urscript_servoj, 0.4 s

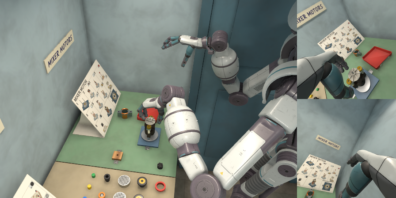R joints 39 5 -23 135 0 -89 24, 628 -8 423, 54 21 -81, 82 9 57, 119, tips 21 -14 152, 30 130 154, 6 130 154. L joints 34 50 -28 124 32 -86 47, 599 265 181, 0 0 -100, -100 -6 0, 64, tips 21 -16 153, 34 -100 154, 9 -101 154. Torso joints 555. Base. Camera 86 1158 1156, 40 -66 -63, -85 -52 1
servoj([0.6833, 0.0946, -0.4005, 2.3549, 0.0041, -1.5512, 0.4116]) # right
rq_move(0) # right
set_thumb([0.021, -0.014, 0.152]) # right
set_index([0.030, 0.130, 0.154]) # right
set_middle([0.006, 0.130, 0.154]) # right
servoj([0.5889, 0.8669, -0.4941, 2.1723, 0.5532, -1.4957, 0.8133]) # left
rq_move(117) # left
set_thumb([0.021, -0.016, 0.153]) # left
set_index([0.034, -0.100, 0.154]) # left
set_middle([0.009, -0.101, 0.154]) # left
set_torso([0.555])
set_base([0.000, 0.000, 0.0000])

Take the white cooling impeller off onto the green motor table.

servoj([0.6832, 0.0939, -0.4006, 2.3563, 0.0050, -1.5515, 0.4118]) # right
set_middle([0.006, 0.130, 0.155]) # right
servoj([0.6480, 0.8126, -0.5354, 2.1241, 0.5453, -1.4914, 0.7596]) # left
rq_move(116) # left
set_thumb([0.021, -0.015, 0.153]) # left
set_base([0.000, 0.000, 0.0004])
